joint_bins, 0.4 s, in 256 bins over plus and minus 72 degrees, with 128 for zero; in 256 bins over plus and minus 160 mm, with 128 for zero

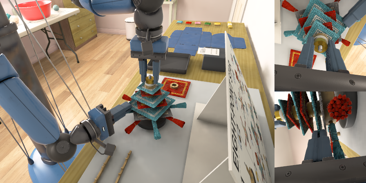R joints 14 8 39 100 -79 135, 469 -93 79, 49 87 0, 0 0 -100, 3. L joints -30 30 70 0 -100 122, 540 -52 178, 0 0 -100, -100 -3 0, 27. Torso joints 816. Base. Camera 664 -502 473, -28 75 -59, 95 31 -6

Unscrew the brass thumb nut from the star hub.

128 128 128 128 128 128 1 128 128 128 128 128 200 1 128 128 128 128
